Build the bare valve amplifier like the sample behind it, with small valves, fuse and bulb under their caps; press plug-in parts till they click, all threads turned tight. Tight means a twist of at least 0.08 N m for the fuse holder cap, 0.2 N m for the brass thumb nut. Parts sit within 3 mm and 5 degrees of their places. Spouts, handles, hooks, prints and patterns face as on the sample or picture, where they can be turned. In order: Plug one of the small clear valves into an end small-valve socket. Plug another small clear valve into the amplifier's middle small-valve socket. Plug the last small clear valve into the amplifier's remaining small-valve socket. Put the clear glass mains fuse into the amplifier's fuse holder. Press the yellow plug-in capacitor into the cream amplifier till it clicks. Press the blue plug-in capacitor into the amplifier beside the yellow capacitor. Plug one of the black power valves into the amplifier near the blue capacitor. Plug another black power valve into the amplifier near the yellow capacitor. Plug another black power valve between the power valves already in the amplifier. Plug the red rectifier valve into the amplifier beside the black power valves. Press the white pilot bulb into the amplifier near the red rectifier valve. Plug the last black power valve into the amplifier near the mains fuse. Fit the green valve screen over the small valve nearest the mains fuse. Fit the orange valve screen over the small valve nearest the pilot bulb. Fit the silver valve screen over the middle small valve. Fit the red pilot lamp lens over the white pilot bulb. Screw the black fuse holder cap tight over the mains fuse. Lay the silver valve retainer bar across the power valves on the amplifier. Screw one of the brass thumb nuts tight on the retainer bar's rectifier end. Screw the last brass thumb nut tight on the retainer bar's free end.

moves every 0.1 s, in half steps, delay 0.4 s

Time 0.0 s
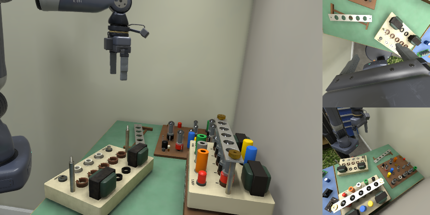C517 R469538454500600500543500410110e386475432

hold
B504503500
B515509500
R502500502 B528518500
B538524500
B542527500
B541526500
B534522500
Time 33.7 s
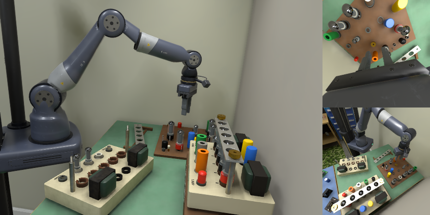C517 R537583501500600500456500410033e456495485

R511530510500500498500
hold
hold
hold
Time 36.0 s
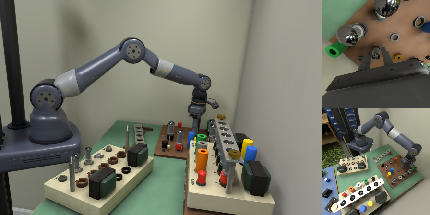C517 R551608514500600500456500410033e474518495

hold
hold
hold
hold
hold
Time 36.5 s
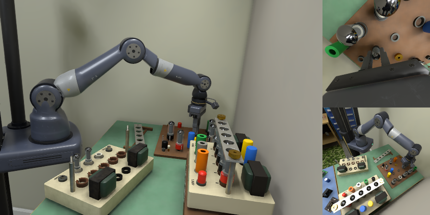C517 R551608514500600500456500410020e474518495

hold
R498496498
R498478500
R496456497
R487430488
R475416476
R455420461
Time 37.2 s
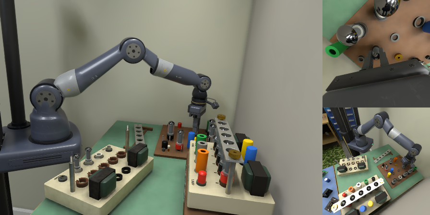C517 R551608514500600500456500410019e474518495

R437434447
R428452436
R424466433
R421476431
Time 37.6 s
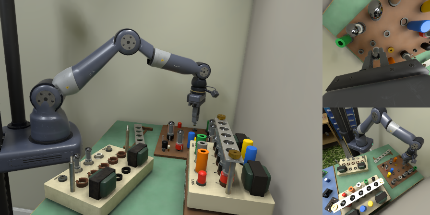C517 R547593511500600500456500410019e469510493

R419480428
R419484430
R419486428
R419486428
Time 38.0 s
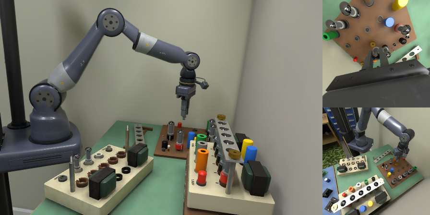C517 R532583497500600500456501410019e455494485

R421486431
R421486431
R421486431
R419486430
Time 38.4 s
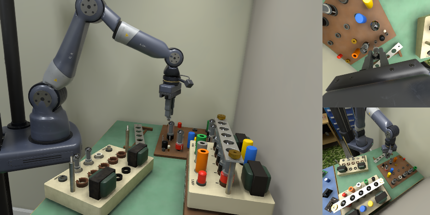C517 R514580481501600501456501410019e439484478

R419486428
R423486431
R423488431
R423492431
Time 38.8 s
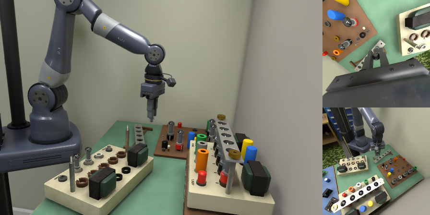C517 R497577466500600501456501410019e424478474

R421496429
R425510431
R428526434
R437550443
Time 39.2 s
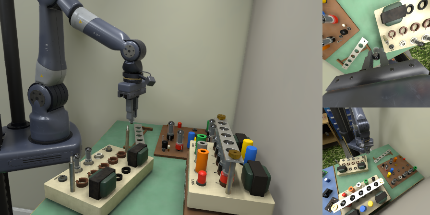C517 R479574451501600501456501410019e409474472

R452568455
R472572472
R487560488498500502500
R497534495
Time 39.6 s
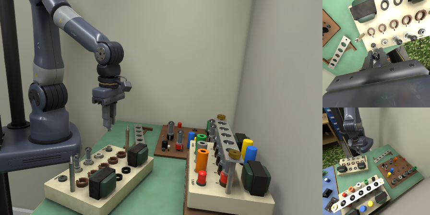C517 R463578436501600501456501410019e401474474

R500510500
hold
hold
hold
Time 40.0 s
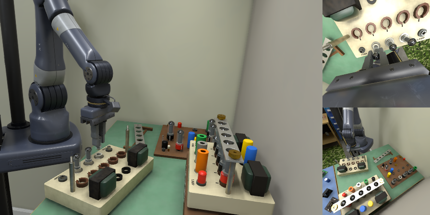C517 R457592431499600500456500410019e408474468

hold
R502500500
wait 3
R500510502
R500518502
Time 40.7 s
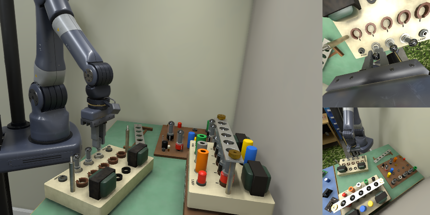C517 R458592431500600500456500410019e408475468

R500520502
R500518502
R500518502
R500520500
R500522500
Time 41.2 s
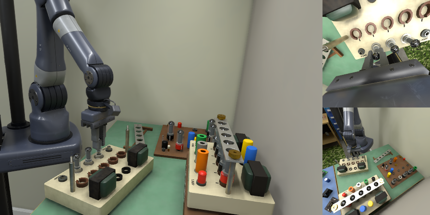C517 R458594431500600500456500410019e410475467

R500528500
R500530500
hold
hold
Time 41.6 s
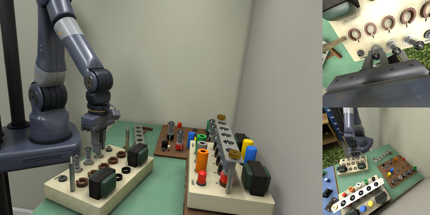C517 R458597431500600500456500410019e412475465

R500520500
R500510500
R500504500
R500498500
hold
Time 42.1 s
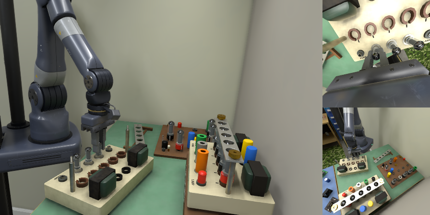C517 R458597431500600500456500410019e412475465

hold
R500498500500500500510
hold
R500498500
hold
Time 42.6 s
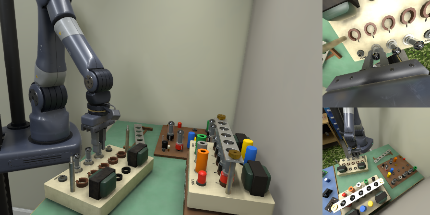C517 R458597431500600500456500410019e412475465

hold
hold
R500496500
R500474500
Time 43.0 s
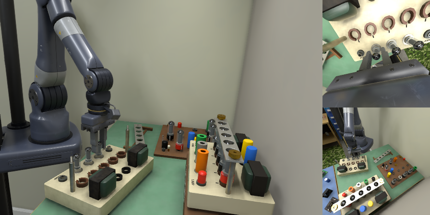C517 R458597431500600500456500410029e412475465

R502452502
R512446514
R528452530500498500500
R547466553502492500500
R565480571502486500500
R572492579500482500500
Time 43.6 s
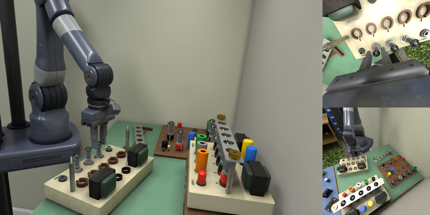C517 R458591431500600500456500410029e408474468

R574496579500478500500
R574498581502476498500
R574500581502474498500
R574502581500474498500
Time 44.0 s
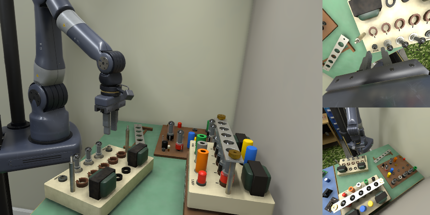C517 R468583442500600500461500408029e406474472

R576502581500474500500
R574504581502476500500
R574506581502476498500
R572512579500478498500
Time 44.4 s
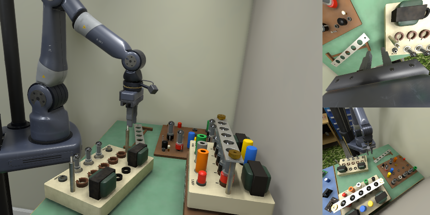C517 R483583460500600500478500402029e415475473

R571520574500480500500
R555532558502488500500
R533536537502494498500
R516522518
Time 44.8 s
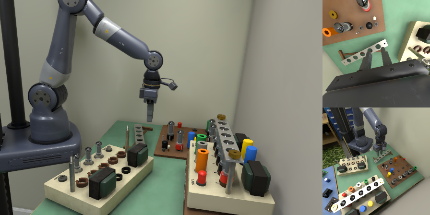C517 R500583478500600500496500400029e428479476

hold
hold
R498500498
hold
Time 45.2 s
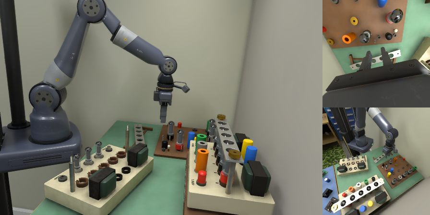C517 R511590491499600500507500400029e440484482

hold
hold
R496500497
hold
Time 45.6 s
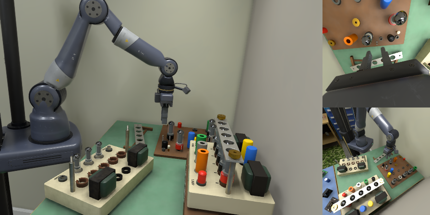C517 R512591492500600500507500400029e441485482

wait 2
R500522498500500500489
R503546496
R503560496
R500560498
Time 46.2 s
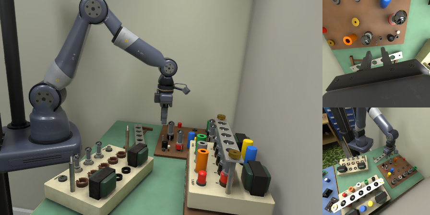C517 R512591492500600500507500400029e441485482

R500550500
R500538500
R498520500
R498506498
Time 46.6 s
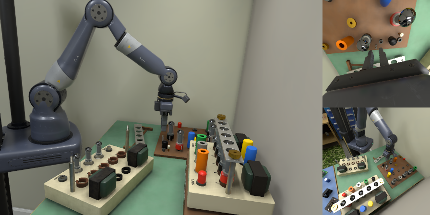C517 R512601491500600500507500400018e446488482

hold
hold
R500498500500500500496
hold
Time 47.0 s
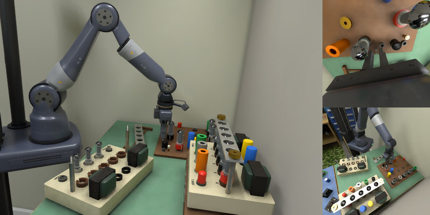C517 R512608491500600500507500400018e450491483

R498498500500500500496
hold
R498500500500500500497
hold
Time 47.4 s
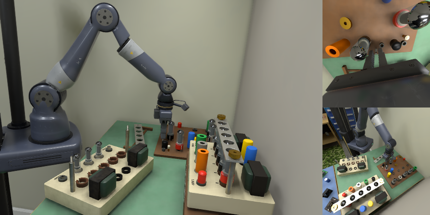C517 R513608491500600500507500400014e451491483

R500500500500500500497
hold
hold
R498500500500500500505
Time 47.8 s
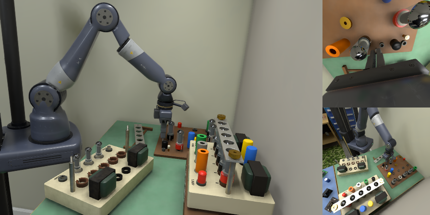C517 R512608491500600500507500400006e451491483

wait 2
R498496498
R498480498
R497462495
R480452481500502500500
R459452462500506500500
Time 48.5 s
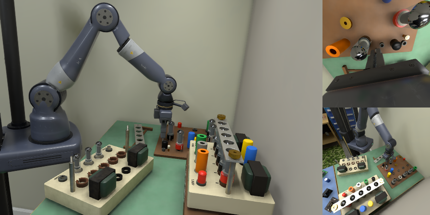C517 R512608491500600500507500400005e451491483

R441458443500512500500
R432466434500520500500
R427472431500524500500
R425476431500526502500
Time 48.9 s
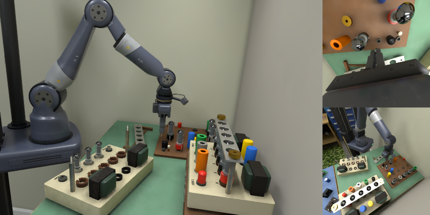C517 R510600488500600500506500400005e446487481

R425478429500528502500
R427480429500528502500
R425482427498528500500
R427484427498528500500
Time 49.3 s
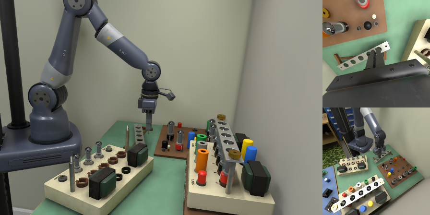C517 R495593474500600501490501400005e431480476

R427490427500526502500
R429498432500522502500
R443514446498514502500
R462524465498506502500
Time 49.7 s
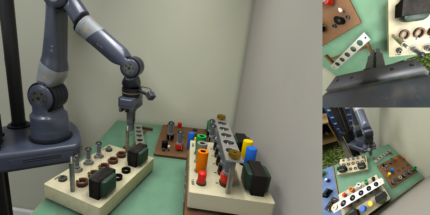C517 R478588458501600501469501405005e416475472

R482520481
hold
R500500500
hold
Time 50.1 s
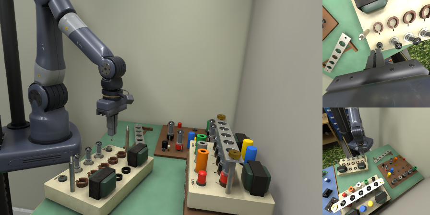C517 R465589445500600501456500410005e407474472

hold
hold
hold
R502500500
hold
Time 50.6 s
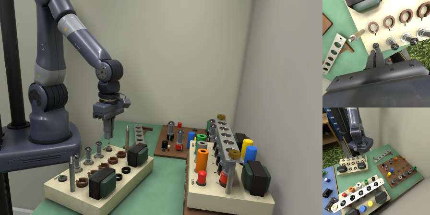C517 R463591443500600500456500410005e408474471

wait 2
R500508500
R500516502
R500518502
R498514502
R498514500
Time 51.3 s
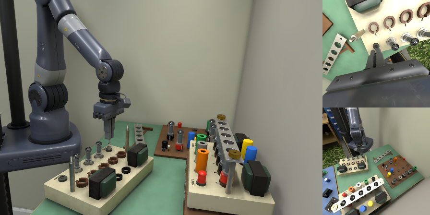C517 R464591444500600500456500410005e408474471

R500514500
R500514500
R500512500
hold
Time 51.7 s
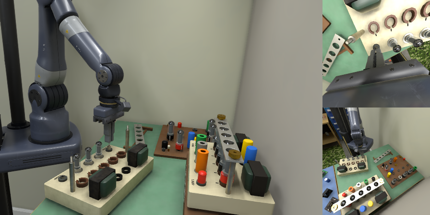C517 R464595444500600500456500410005e410475470

R500502500
hold
hold
R500502500500500500534
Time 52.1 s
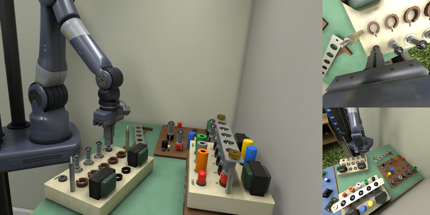C517 R464598444500600500456500410005e413475468

hold
hold
hold
hold
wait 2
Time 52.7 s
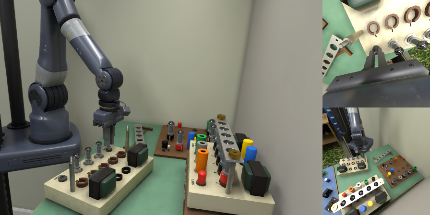C517 R464598444500600500456500410017e413475468

hold
R500486500
R502460500
R508434501500502500500
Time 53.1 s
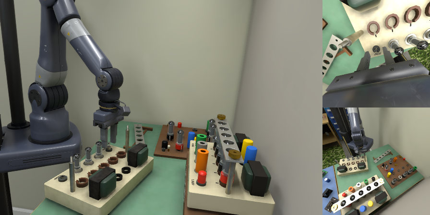C517 R464598444500600500456500410039e413475468

R520414505500506500500
R539412509500512500500
R561424514500520500500
R580446521500524500500
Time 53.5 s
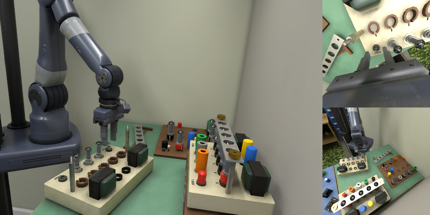C517 R464594444500600500456500410039e410475470

R593470525500524500500
R601490526500526500500
R603506526500526500500
R601514526502526498500
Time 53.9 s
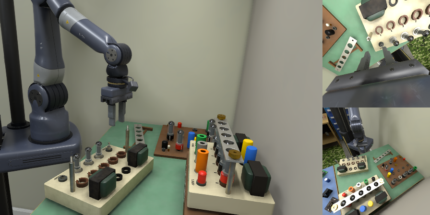C517 R472576446500600500448500415039e404474473

R603518526502526498500
R601520526500526498500
R601520528500526498500
R599520526500526498500
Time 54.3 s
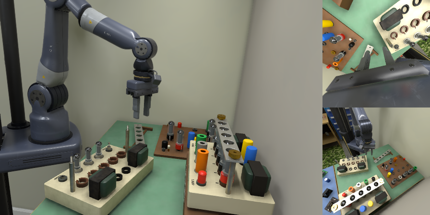C517 R493572452499600499433499426039e419476471

R599524526500526498500
R597528526500524498500
R595534525500520498500
R582540521500512500500
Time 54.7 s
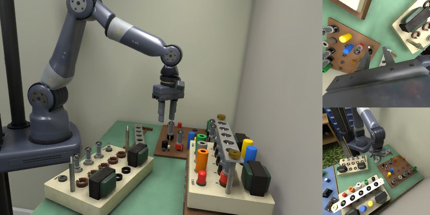C517 R516577458500600500419500441039e438483470

R557544514500506500500
R529532508
R510514503
R500500500500500498500
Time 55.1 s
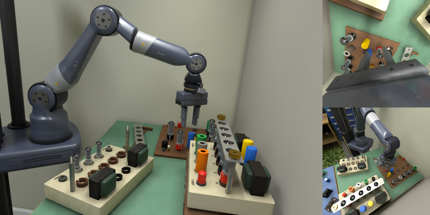C517 R537583464500600500410500457039e457496471

R498498498
hold
R498508498
R494522499
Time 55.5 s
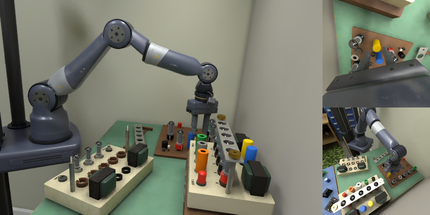C517 R546590466499600500409499459039e465504471

R494534499
R496542499
R498540500
R498530500
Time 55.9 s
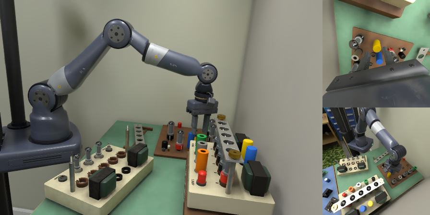C517 R546591466500600500409500459039e465504471

R498520500
R498510500
hold
hold
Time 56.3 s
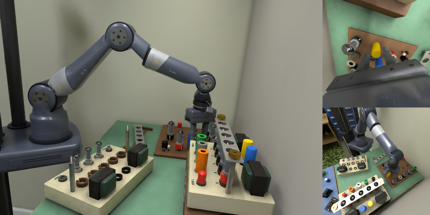C517 R545600466500600500409500459039e467506471

hold
hold
hold
R496496499
hold
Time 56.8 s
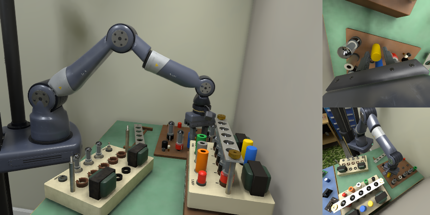C517 R545603466500600500409500459039e468507471

hold
hold
R498498500500500500461
hold
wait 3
